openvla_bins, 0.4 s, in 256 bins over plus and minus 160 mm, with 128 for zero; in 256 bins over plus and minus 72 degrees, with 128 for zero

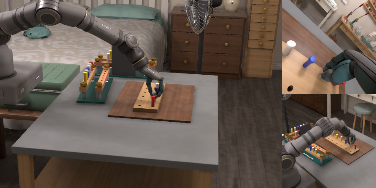R 51 2 1781, -2 94 34, 94 13 -31, 3, tips 13 31 104, 18 46 105, 3 48 105. Base. Camera 662, 2 -94 -34

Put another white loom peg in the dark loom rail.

127 115 124 128 128 128 0 127 125 130 128 130 129 128 128 128 128 128 128
